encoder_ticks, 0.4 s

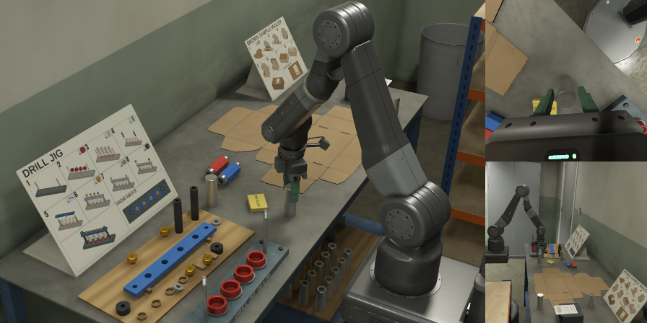R joints 15 39 103 0 38 -61, 443 -171 77, 0 0 -100, -71 71 0, 48. Torso joints 490. Base. Camera -214 1256 1147, 42 -74 -53, -87 -49 0
2221,2492,3220,2052,2481,1358,48,490,0,0,2048

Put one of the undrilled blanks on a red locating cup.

2222,2492,3220,2052,2481,1358,20,490,0,0,2048
